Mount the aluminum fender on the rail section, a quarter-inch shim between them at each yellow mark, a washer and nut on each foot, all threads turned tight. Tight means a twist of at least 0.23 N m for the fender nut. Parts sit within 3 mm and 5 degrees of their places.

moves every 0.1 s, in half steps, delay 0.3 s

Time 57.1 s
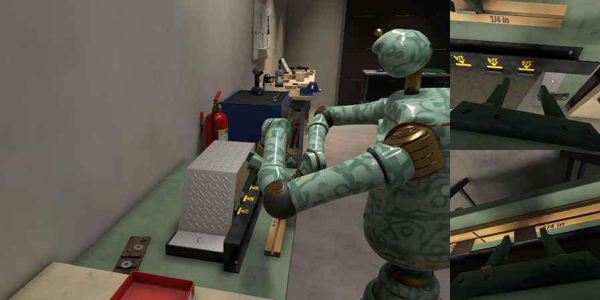C517 R556652553455588511475499403060e606578609 L521618521463592514460498408060e536592446

R500500500500500500460
R500500500500500500460
R501498498500500500460
R503498499500500500490
R500484500500500500490 L502490501
R500460500500500500490 L503470499
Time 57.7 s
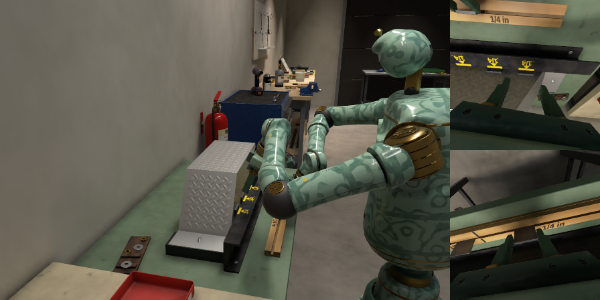C517 R556652553454588511475499403047e606578609 L521618521463592514460498408060e536592446

R490436511 L501466498
R469424531e510440519 L501482498
R452418551502500501500e517434523
R441414557e521440523
R429424555499498502500e515456512
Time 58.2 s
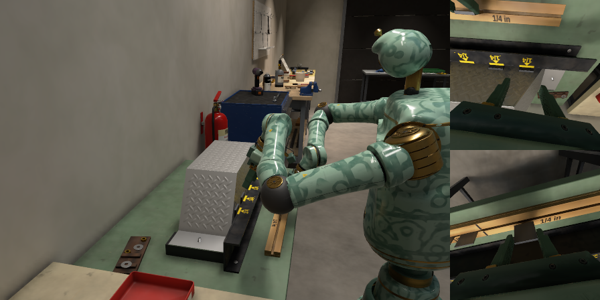C517 R554643554455588511475499403047e607569612 L521613521463592514460498408060e535588446

R414444549e499472497
R416472537501500503500
R432502524
R459516513
R485510505
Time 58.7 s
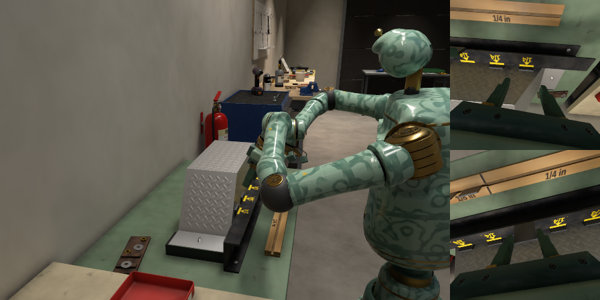C517 R535624569454588510476499403047e608559614 L521613521463592514460498408060e535587446

hold
hold
R501500498
R496504501
R489510502
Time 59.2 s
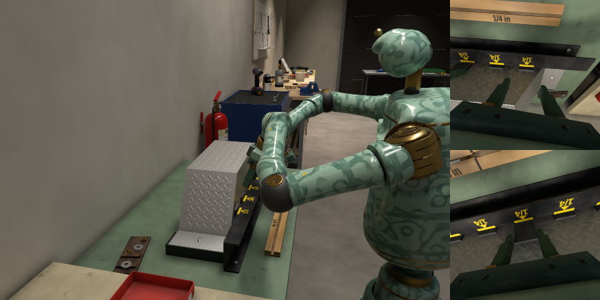C517 R528626571453588511476499403047e606561612 L521613521463592514460498408060e535588446

R487516500
R494520500
R500522500500500500500
R502526501498500499500
R500530500
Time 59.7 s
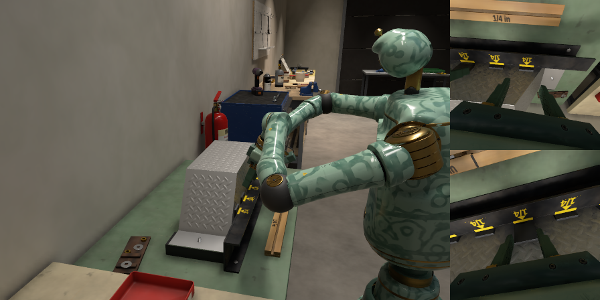C517 R525629572454588511476499403047e605563611 L521613521463592514460498408060e535588446

R500530500499498497500
R503524499
R503510499500500500500
hold
hold
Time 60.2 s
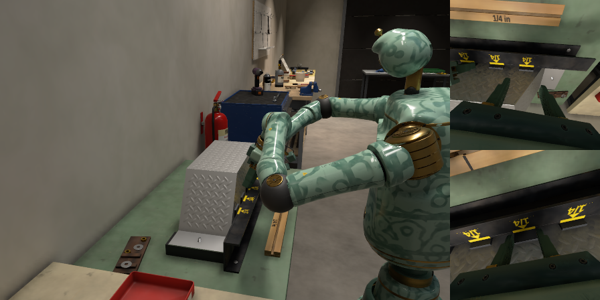C517 R525637572455589510477499403047e604568610 L521613521463592514460498408060e535588446

R501502498500500500513
hold
hold
hold
R503498503 L498500493
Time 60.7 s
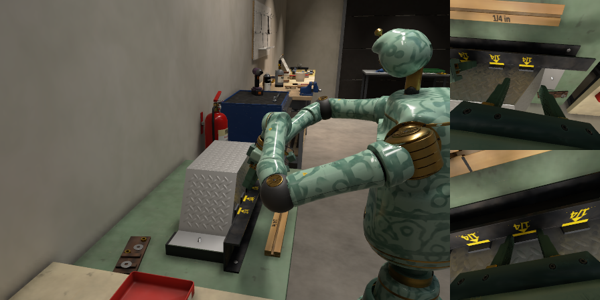C517 R525637571454588510477499403060e604568610 L521613521463592514460498408060e535588446

R512476502 L487508455497506497500e504514459
R525452503499500497500 L475516412492512493500e508520420
R550438520499496496500 L470520385491516490500e516518397
R575440546500490494500 L466522377490516488500e525514392
R589444565501488492500 L468522378490516488500e531510396
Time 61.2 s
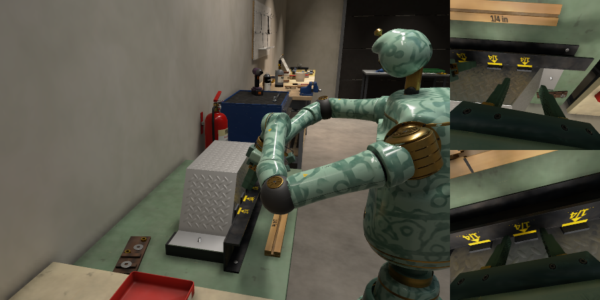C517 R527634572455589510477499403060e606565612 L519614514465593513458497410060e536590437

R594448568500488489500 L467522375489516490500e536506400
R592450568500486487500 L467524375491518488500e539500410
R592448568502486490500 L465524374491518488500e541496417
R592448568502486490500 L466522377491516488500e539492427
R594448570500486489500 L466522377491516488500e539488435
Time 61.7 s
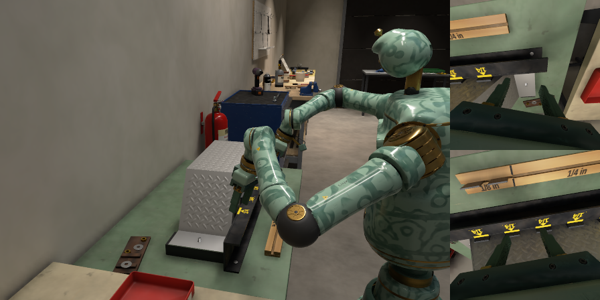C517 R548619586460591506486500401060e630556626 L509620481476597509443494418060e544593410

R592448570500486489500 L466522377491518488500e536486447
R592448568500486489500 L465522374491518488500e534488455
R594448568500486489500 L465522374491518488500
R592448568497486490500 L466524377493518489500
R585452565497488490500 L467522381493518489500
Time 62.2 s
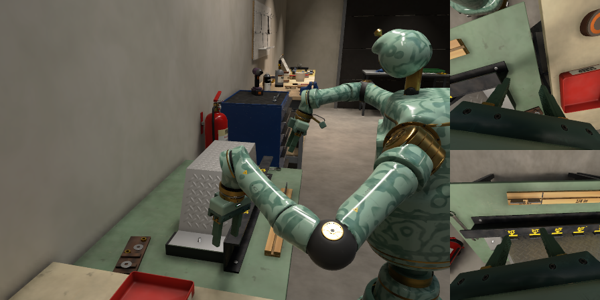C517 R572605604467594502499502400060e661554631 L500626447489599505430496429060e554590393

R575458557499488491500 L470520395495516492500
R545474534 L482512438496508494500
R517490512
L500500500
hold
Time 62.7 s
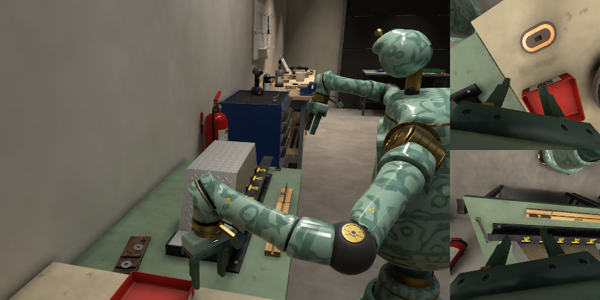C517 R594593620473596497511500401060e679558628 L491632417500600501420501440060e557587389

hold
hold
L499500502
L497500501
hold
hold
